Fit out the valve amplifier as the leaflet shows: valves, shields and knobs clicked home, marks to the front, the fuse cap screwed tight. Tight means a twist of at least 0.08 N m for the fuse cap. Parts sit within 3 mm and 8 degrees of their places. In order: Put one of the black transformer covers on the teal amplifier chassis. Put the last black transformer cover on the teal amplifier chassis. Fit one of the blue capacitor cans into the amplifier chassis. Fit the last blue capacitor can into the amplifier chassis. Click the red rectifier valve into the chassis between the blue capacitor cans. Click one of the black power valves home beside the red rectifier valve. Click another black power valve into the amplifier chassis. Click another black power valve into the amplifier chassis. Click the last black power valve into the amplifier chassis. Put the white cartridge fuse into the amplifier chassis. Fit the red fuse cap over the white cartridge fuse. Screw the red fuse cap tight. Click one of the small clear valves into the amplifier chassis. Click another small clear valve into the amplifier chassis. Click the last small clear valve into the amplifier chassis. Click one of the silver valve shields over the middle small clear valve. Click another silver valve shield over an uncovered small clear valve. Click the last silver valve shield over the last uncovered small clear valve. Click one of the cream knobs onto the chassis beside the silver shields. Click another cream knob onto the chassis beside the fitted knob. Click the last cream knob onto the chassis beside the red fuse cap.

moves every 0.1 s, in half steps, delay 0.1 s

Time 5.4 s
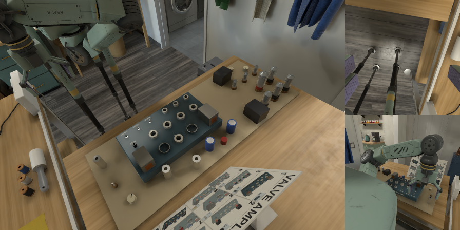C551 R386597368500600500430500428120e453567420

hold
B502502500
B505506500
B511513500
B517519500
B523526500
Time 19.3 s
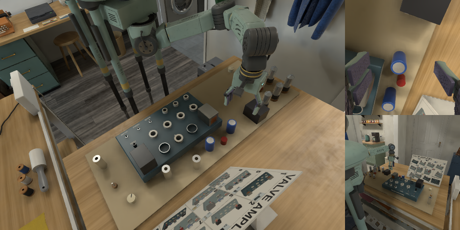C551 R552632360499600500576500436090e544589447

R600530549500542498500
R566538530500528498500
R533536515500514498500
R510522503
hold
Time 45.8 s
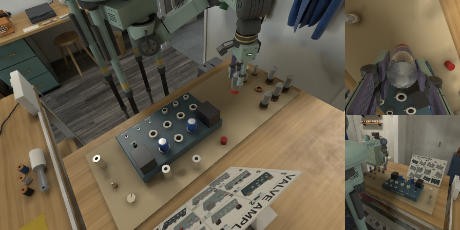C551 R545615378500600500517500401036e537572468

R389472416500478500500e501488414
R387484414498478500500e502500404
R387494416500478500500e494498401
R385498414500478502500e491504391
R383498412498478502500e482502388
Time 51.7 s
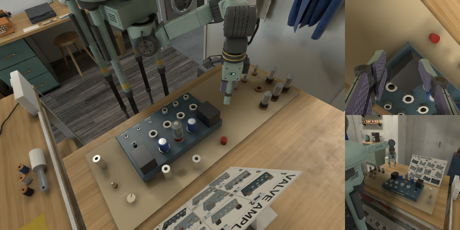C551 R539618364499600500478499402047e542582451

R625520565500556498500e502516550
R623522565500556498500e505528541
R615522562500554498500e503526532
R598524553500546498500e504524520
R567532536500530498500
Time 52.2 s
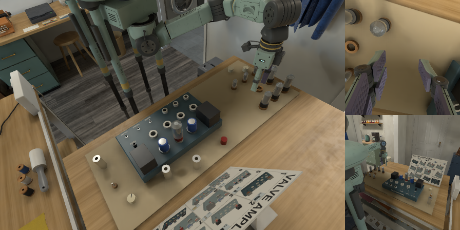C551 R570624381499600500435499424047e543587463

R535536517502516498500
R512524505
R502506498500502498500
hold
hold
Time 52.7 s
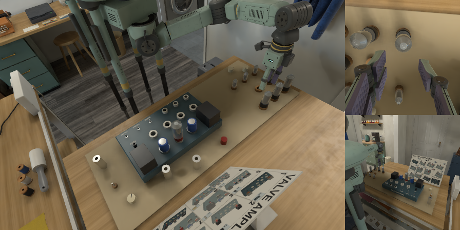C551 R580630386500600500424500435047e544591465

R509516487500512500497
R516534475500522500494
R516552473500520500500
R511556485500512500497
R505552494
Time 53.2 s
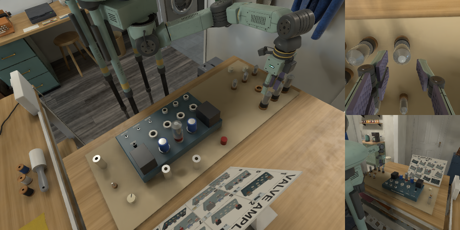C551 R582634382500600500418500442041e545594462

R502544500
R500528500
hold
hold
R500500500500500500479
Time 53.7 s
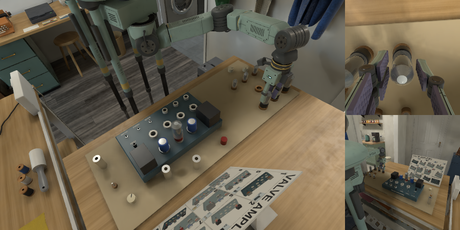C551 R583644381500600500416500445040e546599462

hold
hold
hold
hold
hold
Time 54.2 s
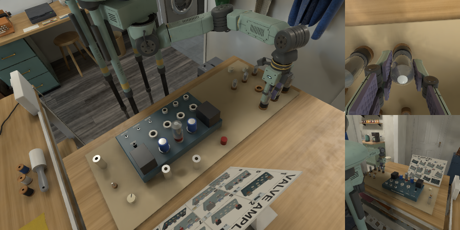C551 R583644381500600500416500445029e546599462

hold
hold
R500470500
R494440499500498500500
R469422491500492500500
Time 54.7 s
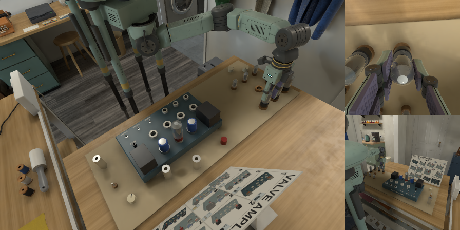C551 R583641381500600500416500445028e546598462

R437428485500486500500
R406438474500480500500e486442503
R382444470500474500500e482432502
R372450467500470500500e482440494
R369450465500468502500e485452485
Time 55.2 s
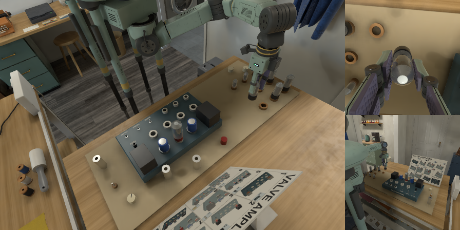C551 R562624376501600500427501432028e543585462

R367450464500470504500e488462473
R368452467500470504500e489466465
R365464464500468502500
R365478464500468502500
R359490462500468502500e487472443
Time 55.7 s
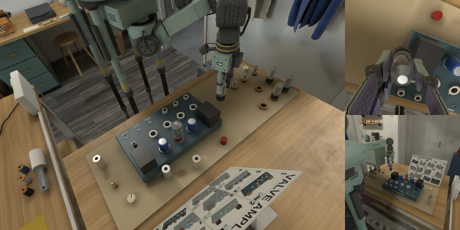C551 R528614367501600500448500414028e539574456

R363498464500468502500e498502428
R363508462500468502500e495504419
R367520464500470502500e493512413
R372526467500472502500e487510413
R388532470500474502500e490526411
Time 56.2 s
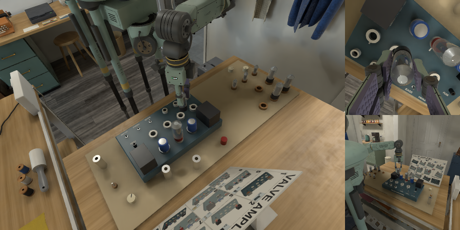C551 R493615358501600500473501404028e536571437

R423540479500482502500e495528437
R459544488498490502500e501526466
R486530497
R496510500
hold
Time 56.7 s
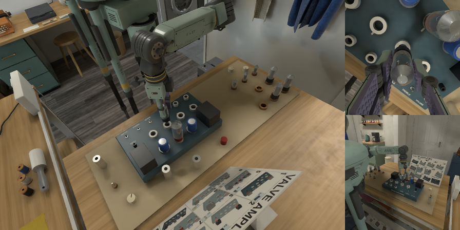C551 R479624354500600500485500401028e535576424

hold
R502514498500502500500
R502526498
R500530500502502500500
R500522500
R500518500500502500500
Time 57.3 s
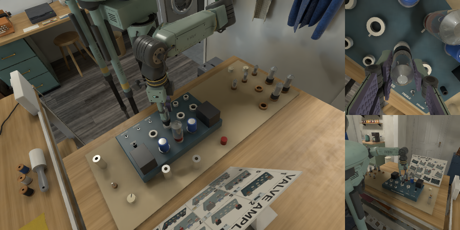C551 R479628354500600500484500401028e536578424

R500516500
hold
R500508500
hold
hold
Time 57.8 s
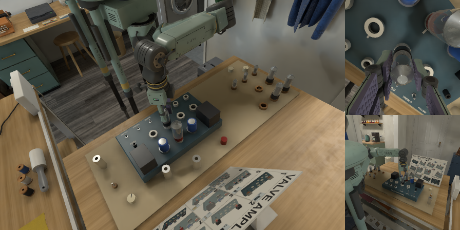C551 R479630354500600500483500401028e536579423

R500512500
R500520500
R500524500
R500526500
R500522500
hold
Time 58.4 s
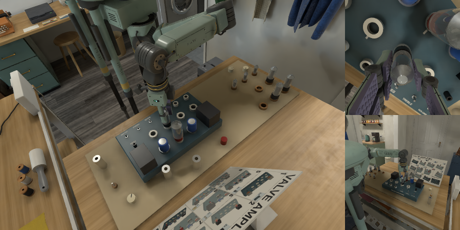C551 R479632354500600500483500401028e537580423

R500508500
R500498500
R500496500
hold
hold
R500500500
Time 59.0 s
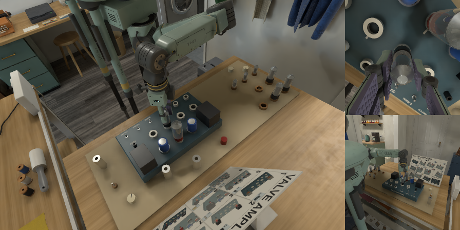C551 R479632354500600500483500401028e537580424

hold
hold
hold
R500500500500500500511
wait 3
R500488500
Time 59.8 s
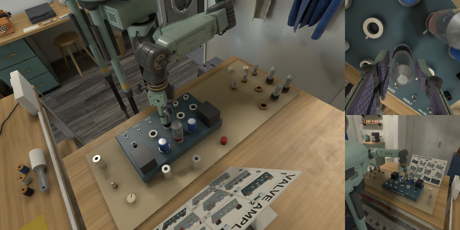C551 R479632354500600500483500401040e537580424

R500460500
R502434500500498500500
R508422503500492500500
R521434508500476500500
R545458516500450500500
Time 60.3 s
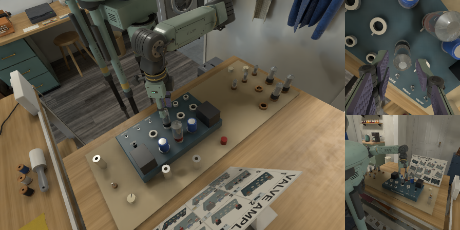C551 R480622354500600500484500401040e535575424

R566486524500428500500
R584502529502412500500e519508564
R590508532502404500500e518512566
R590510530500404500500
R592508532500402498503e508498571
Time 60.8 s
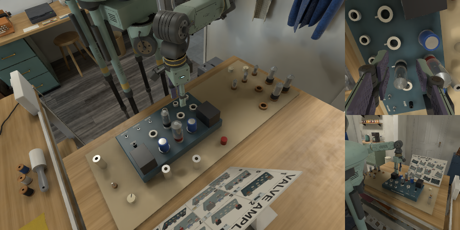C551 R497616360500600500546500411040e537573439

R592508532500402500500e511514561
R590508532500402500500e505508557
R592510532500402500500
R590506532502402498500e496494552
R588508532500404498500e501510540
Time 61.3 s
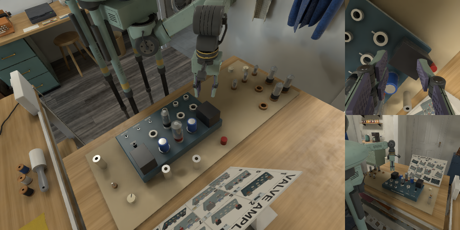C551 R520618368499600500598500478043e539573456

R588510532500404498500e499508538
R590510532500404500500e493494538
R592506532500402500500e495498532
R590506532500404498500e502512524
R590510532500404498500e500510520
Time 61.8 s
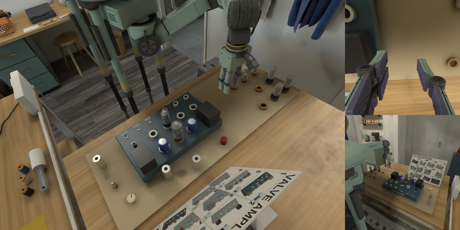C551 R543620376499600500580501560043e538574465

R590510530500404498500
R588508532500404500500
R590506532500402500500
R590508532500402498503e502502502
R590508530500402498500e504506496
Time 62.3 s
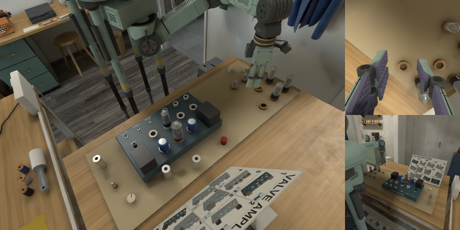C551 R566622385499600500507500600043e537574469

R588508530500404498500e503502490
R590508532500404498500
R588508532500406498500
R582510529500412500500
R572516524500422498500
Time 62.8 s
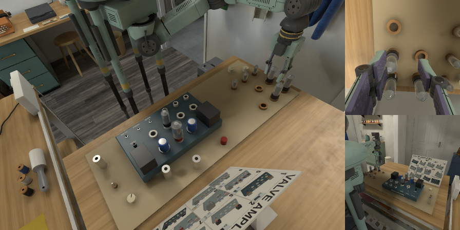C551 R589624393500600500429500570046e538575467

R551528516500444498500
R527532508500470498500
R510520503500488498500
hold
hold
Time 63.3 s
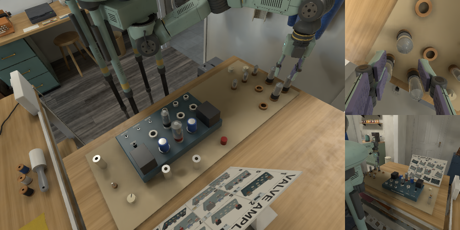C551 R600630397500600500406500534046e540577463

hold
R498502496500522500500
R495504492500546500496
R491506487500570500500
R489506485500582500495
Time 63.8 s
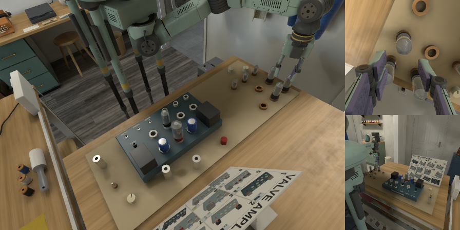C551 R600630396500600500412500547044e540578463

R491512485500580500500
R493520487500568500500
R495538492500544500500
R498554496500522500500
R500560500
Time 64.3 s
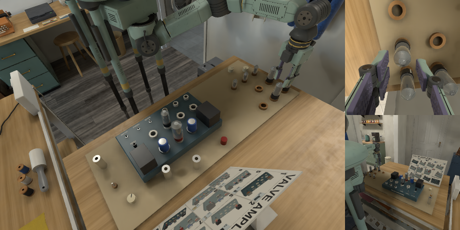C551 R598634393500600500455500589039e541582463

R500552500500502500479
R500530502
hold
hold
hold
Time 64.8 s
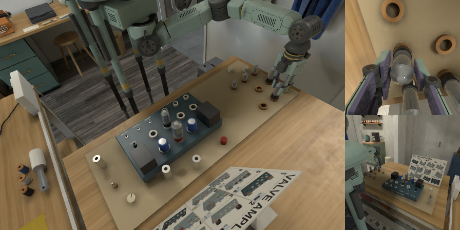C551 R598645393500600500458500591029e543586465

hold
hold
hold
R498470500
R492440497
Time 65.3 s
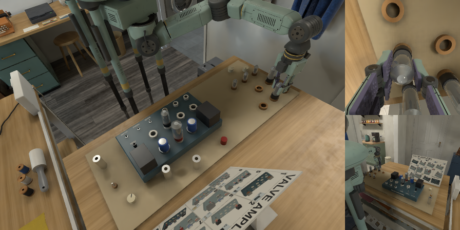C551 R598645393500600500457500591028e543586465

R467426489500498500500
R435436482502496500500
R400448473500494500500
R378458467500494502500e486476525
R367462464500492502500e492490517
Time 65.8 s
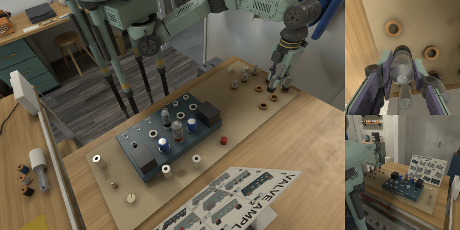C551 R586630389501600500455501589028e539577467

R365462464502492502500e494486505
R363462464502492502500e498494496
R363460462500492504500e499492486
R365464462500492504500e496484478
R365464462500492502500e503492464
